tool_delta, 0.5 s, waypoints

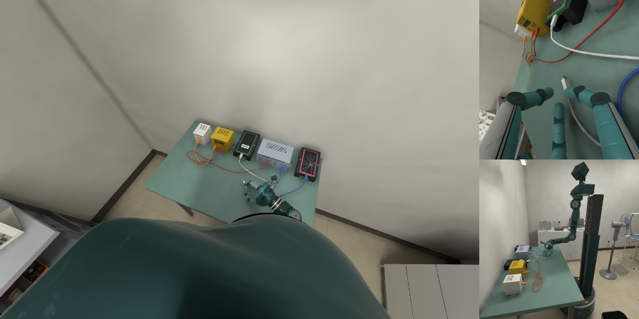R 43 742 316, -63 51 59, 37 86 -35, 22, tips 0 -19 152, 17 10 152, -17 10 153. Base. Head 30 57. Camera 783, 0 84 54, 100 0 0

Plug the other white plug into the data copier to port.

R510504530499500500501t500501500i501500500m499500500 B500500500
